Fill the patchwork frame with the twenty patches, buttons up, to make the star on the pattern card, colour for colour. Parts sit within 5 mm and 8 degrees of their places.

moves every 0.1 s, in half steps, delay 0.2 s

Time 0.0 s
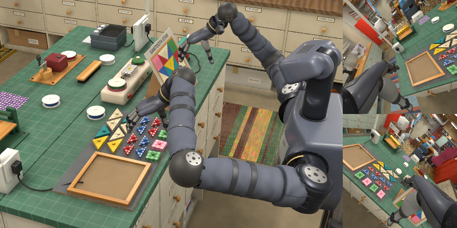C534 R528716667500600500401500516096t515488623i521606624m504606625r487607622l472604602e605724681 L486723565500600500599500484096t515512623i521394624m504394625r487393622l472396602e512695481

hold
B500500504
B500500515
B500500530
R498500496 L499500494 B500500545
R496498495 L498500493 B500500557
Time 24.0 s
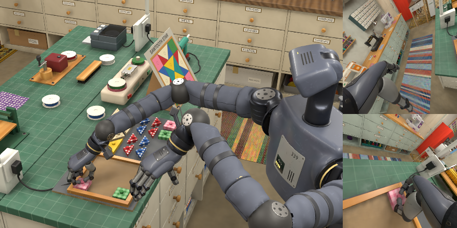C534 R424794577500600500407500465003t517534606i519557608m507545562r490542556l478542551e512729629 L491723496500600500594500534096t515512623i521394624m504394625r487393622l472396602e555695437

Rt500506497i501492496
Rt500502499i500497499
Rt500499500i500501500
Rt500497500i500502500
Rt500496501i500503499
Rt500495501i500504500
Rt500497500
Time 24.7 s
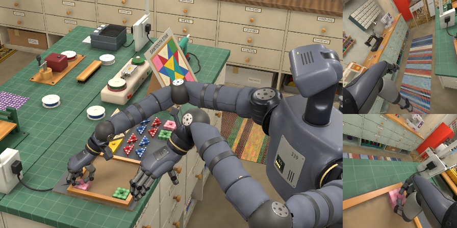C534 R424794577500600500407500464006t517531607i518559608m507545562r490542556l478542551e512729629 L491723496500600500594500534096t515512623i521394624m504394625r487393622l472396602e555695437

Rt500499499i499504500m500499502r500499501l500499501
Rt500501499
Ri499503500
R500496500i500501500m500500501r500500502l500500501
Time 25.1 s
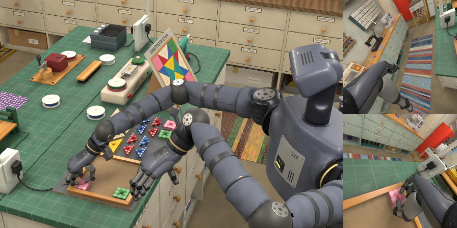C534 R424794577500600500407500464011t517529606i518564608m507544564r490542557l478541552e512729629 L491723496500600500594500534096t515512623i521394624m504394625r487393622l472396602e555695437

R500482500m500500501
R503468502t500498500i500502500m500500503r500500502l500500502
R513462512i500501500m500500506r500498503
R529462529m500500506r500498504l501498503
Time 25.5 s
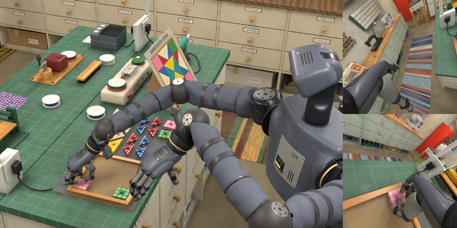C534 R424791578500600500407500464011t517529606i518565608m507544565r490541559l478541553e512728630 L491723496500600500594500534096t515512623i521394624m504394625r487393622l472396602e555695437

R551472553500502500500m500500506l501498503
R571484575l500499502
R586492592498502499500r500500502l500500502
R594496598498502499500m500500501r500500502
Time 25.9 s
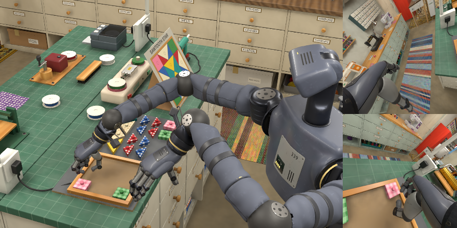C534 R433785588500600500406500465013t517527606i517566608m507544573r490539563l479539556e521725643 L491723496500600500594500534096t515512623i521394624m504394625r487393622l472396602e555695437

R599498598501504498500r500500502l501500502
R599500598
R596500599498502499500m500500501r500501501l500500502
R598502600498502499500r500501501l500500501
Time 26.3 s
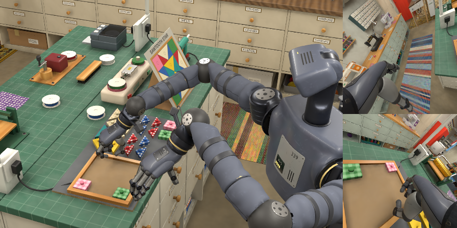C534 R453785609499600501405500468013t517527606i517566608m507544574r490539565l479539558e542721660 L491723496500600500594500534096t515512623i521394624m504394625r487393622l472396602e555695437

R598500600e617472540
R596500599500504497500e619476528
R596502599e614476518
R597506597e611476508
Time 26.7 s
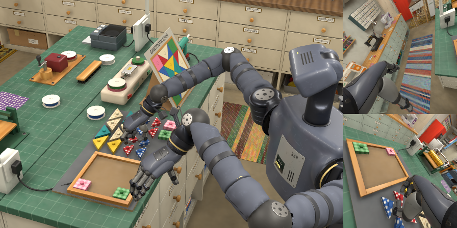C534 R474785630500600500405500469013t517527606i517566608m507544574r490540566l479539559e567715669 L491723496500600500594500534096t515512623i521394624m504394625r487393622l472396602e555695437

R589508591500502500500e602484501
R579514581500504500500
R559520561
R539522541
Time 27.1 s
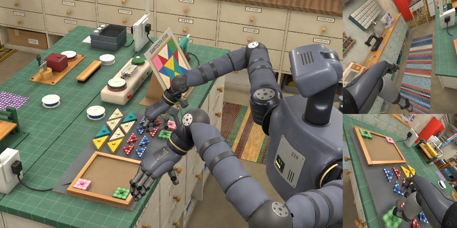C534 R493786650499600500404499471013t517527606i517566608m507544574r490540566l479539559e589711669 L491723496500600500594500534096t515512623i521394624m504394625r487393622l472396602e555695437

R517514520
hold
hold
hold
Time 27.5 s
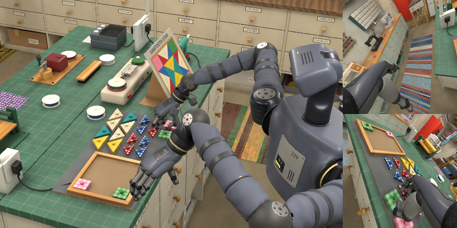C534 R498790655500600500404500472013t517527606i517566608m507544574r490540566l479539559e594711669 L491723496500600500594500534096t515512623i521394624m504394625r487393622l472396602e555695437

R501514498
R501528498
R500530500
R500522500t500504500i500496500
R500514500t500505500i500495500
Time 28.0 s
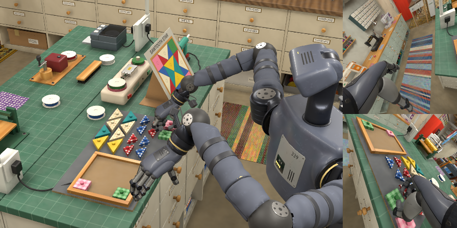C534 R498793655500600500404500472013t517527606i517566608m507544574r490540566l479539559e592712669 L491723496500600500594500534096t515512623i521394624m504394625r487393622l472396602e555695437

R500508500i500495500
Ri501495500
Rt500502500i500495500
Rt500497500i500495500
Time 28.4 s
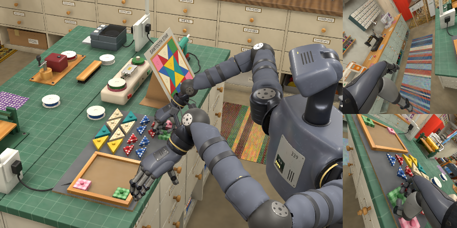C534 R498796655500600500404500472006t517532606i518562608m507544574r490540566l479539559e591712669 L491723496500600500594500534096t515512623i521394624m504394625r487393622l472396602e555695437

Rt500498500i500499500
Rt501503498i501497498m500500499r500500499l500500499
Rt501508497i501494496m500500497r500500497l501500497
Rt501509496i502492495
Rm500500497r500500497
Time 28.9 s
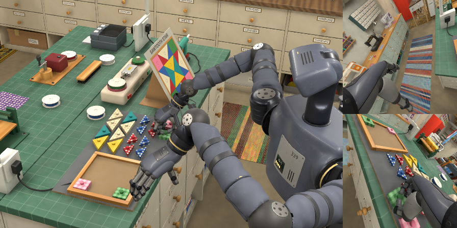C534 R498796655500600500404500472003t518533606i519557607m507544573r490540565l479539558e591712669 L491723496500600500594500534096t515512623i521394624m504394625r487393622l472396602e555695437

R500490500t501508497i502491496m500500497r500500497l501500498
R500472500m500500497l500500498
R493456492i501490495m500500497r500500497l500500498
R478448483m500500497r500500497l500500498
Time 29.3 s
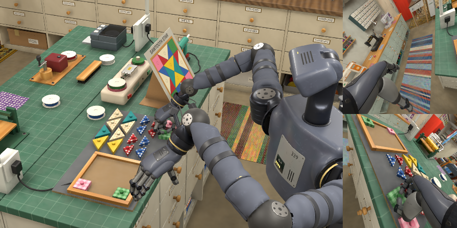C534 R498794655500600500404500472002t518534606i520557608m507544569r490540561l479539555e592712669 L491723496500600500594500534096t515512623i521394624m504394625r487393622l472396602e555695437

R455456469500502500500e470496503
R430472450m500500497r500501498l500501498e436504505
R409486438500504500500e412514504
R397494431m500500497r499501498
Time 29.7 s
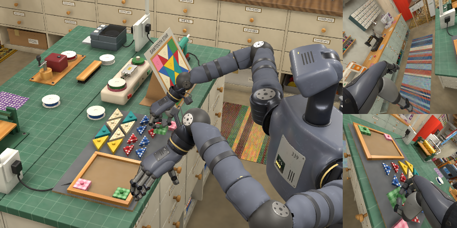C534 R489785649500600500404500473002t518534606i519557608m507544566r491540558l479539553e586711670 L491723496500600500594500534096t515512623i521394624m504394625r487393622l472396602e555695437

R390496426500504500500
R392498424500504500500m500501498r499501499l500501499
R393500423502504501500
R392502424502504501500
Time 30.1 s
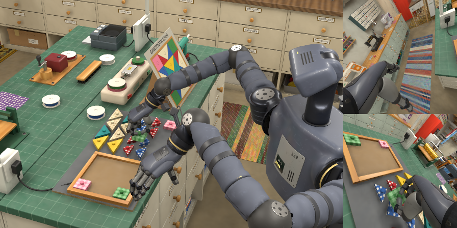C534 R467784633501600500403501475002t518534606i519557608m507544563r490541557l479540552e562715667 L491723496500600500594500534096t515512623i521394624m504394625r487393622l472396602e555695437

R395504427t500508496r500502499l500501499
R403506433502504501500
R421512446
R444514461500502503500
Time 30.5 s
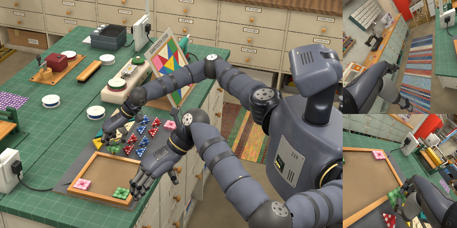C534 R445785618501600500402501478003t518534606i519557608m507545563r490543556l478542551e539722658 L491723496500600500594500534096t515512623i521394624m504394625r487393622l472396602e555695437

R470512480e471504479
R489506494
hold
R502500501
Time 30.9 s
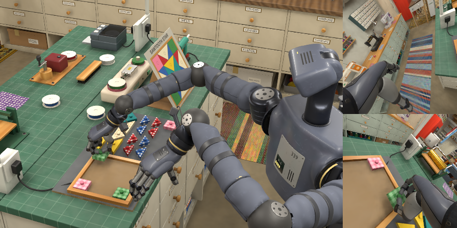C534 R437788612500600500402500479003t518534606i519557608m507545563r490543556l478542551e531724652 L491723496500600500594500534096t515512623i521394624m504394625r487393622l472396602e555695437

hold
R500504500
R502512501500502500500
R503520502
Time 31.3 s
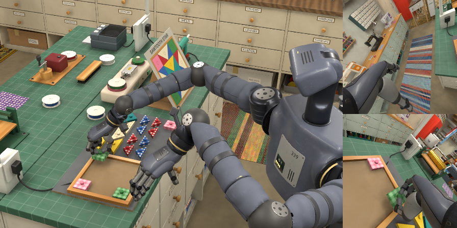C534 R436788612500600500402500479003t518534606i519557608m507545563r490543556l478542551e531724652 L491723496500600500594500534096t515512623i521394624m504394625r487393622l472396602e555695437

R500522503
R500522503
R498516503
R498512503
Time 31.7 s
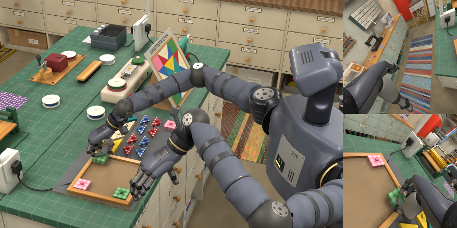C534 R437792613500600500402500480003t518534606i519557608m507545563r490543556l478542551e531725652 L491723496500600500594500534096t515512623i521394624m504394625r487393622l472396602e555695437

R498508503
R500506503
hold
hold
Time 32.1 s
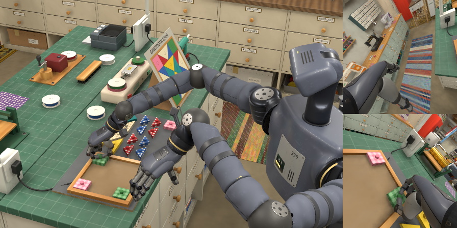C534 R436794613500600500402500480002t518534606i519557608m507545563r490543556l478542551e530725651 L491723496500600500594500534096t515512623i521394624m504394625r487393622l472396602e555695437

Rt500504498i501495497
Rt500499500i500499500
R500500500t500498500i500501500
Rt500497500i500503500
Rt500496500i500504499
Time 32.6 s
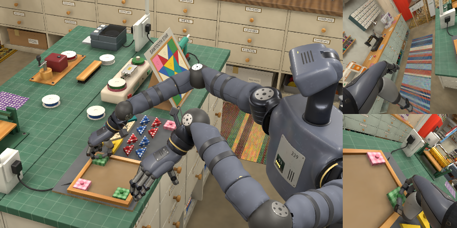C534 R436794613500600500402500480004t518533606i518558609m507545563r490543556l478542551e530725651 L491723496500600500594500534096t515512623i521394624m504394625r487393622l472396602e555695437

Rt500496501
Rt500499500i499504500m500500501r500499501l500500501
Rm500499505r500498504l500498504
Rm500499506r500499503l500499503
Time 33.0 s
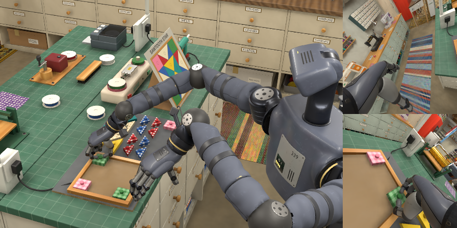C534 R436794613500600500402500480010t517529607i518563608m507545563r490543556l478542551e530725651 L491723496500600500594500534096t515512623i521394624m504394625r487393622l472396602e555695437

Rm500500506r500498506l501499504
R500490500m500500506r500500504
R500476500m500500505r500500504l501498504
R508464506t500498501i500502500m500499504r500501503
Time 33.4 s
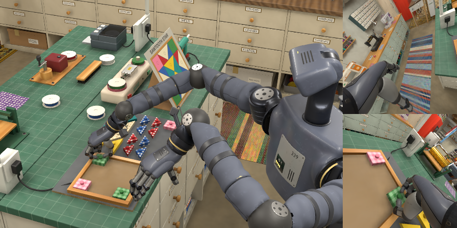C534 R436794613500600500402500480010t518530606i518564608m507544570r490541562l478540555e530725651 L491723496500600500594500534096t515512623i521394624m504394625r487393622l472396602e555695437

R522460517500502500500t500498500r500500502l501499503
R543466537500504500500r500500502l500500502
R565478556498504499500r500499501
R583488572498506499500r500499501
